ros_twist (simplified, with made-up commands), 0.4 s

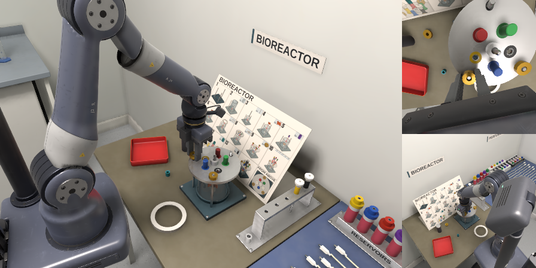R 421 84 160, 0 0 -100, 29 -96 0, 25. Base. Camera 132 -557 772, 35 72 -60, 91 -42 2

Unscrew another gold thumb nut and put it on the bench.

twist: {linear: {x: -0.001, y: 0.001, z: 0.001}, angular: {x: 0.01, y: 0.00, z: 1.91}}
gripper: {position: 0.000}
cmd_vel: {linear: {x: 0.000, y: 0.000}, angular: {z: 0.000}}
